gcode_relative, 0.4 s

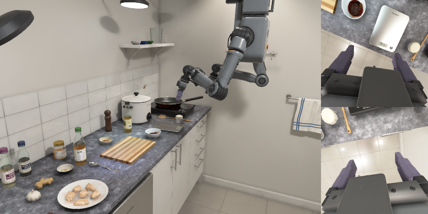R 333 -246 256, 26 0 -97, 0 -100 0, 94. L 447 165 277, 28 9 -96, 24 -97 -2, 94. Base. Camera -180 1817 708, 41 -87 -28, -90 -43 1

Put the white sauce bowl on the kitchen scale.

T1 G91 G1 X47.8 Y34.3 Z7.9 A0.0 B-6.2 C-0.1 S94.0
T2 G91 G1 X-6.2 Y97.1 Z7.5 A1.4 B-7.4 C5.6 S94.0
